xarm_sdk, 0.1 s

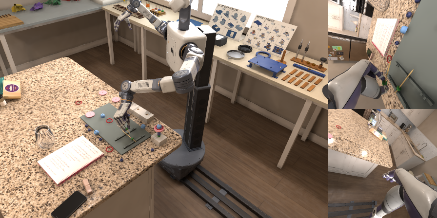R 338 -526 261, 0 0 -100, 100 0 0, 96, tips 15 -12 123, 21 106 124, 4 106 125, -13 107 122, -28 104 102. L 541 436 91, -24 49 -84, -93 -35 6, 4, tips 14 -33 125, 16 -59 126, 7 -44 66, -10 -41 59, -21 -40 54. Base. Camera 717 1505 1072, -27 -74 -62, -95 32 3
right.set_servo_cartesian([338.1, -525.6, 260.9, 179.9, -0.1, 90.0])
right.set_gripper_position(850)
right.move_thumb(14.9, -12.0, 123.1)
right.move_index(21.1, 105.6, 124.2)
right.move_middle(3.9, 106.3, 125.3)
right.move_ring(-12.5, 106.7, 121.6)
right.move_little(-28.1, 104.4, 102.2)
left.set_servo_cartesian([541.1, 435.8, 90.6, 175.7, 32.7, -71.6])
left.set_gripper_position(33)
left.move_thumb(14.5, -32.7, 124.8)
left.move_index(15.8, -59.0, 126.0)
left.move_middle(6.8, -43.8, 66.1)
left.move_ring(-9.7, -40.8, 59.3)
left.move_little(-21.4, -40.3, 53.6)
base.move(0.0, 0.0, 0.0)

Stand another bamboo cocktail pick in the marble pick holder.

right.set_servo_cartesian([338.4, -525.4, 260.9, 180.0, 0.0, 90.0])
left.set_servo_cartesian([525.2, 409.3, 102.2, 174.1, 22.0, -74.9])
left.set_gripper_position(0)
left.move_thumb(15.5, -40.6, 122.9)
left.move_index(16.7, -51.1, 124.2)
left.move_middle(6.7, -43.7, 65.9)
left.move_ring(-9.8, -41.0, 59.2)
left.move_little(-21.1, -40.3, 53.5)
base.move(0.0, 0.1, 0.0)
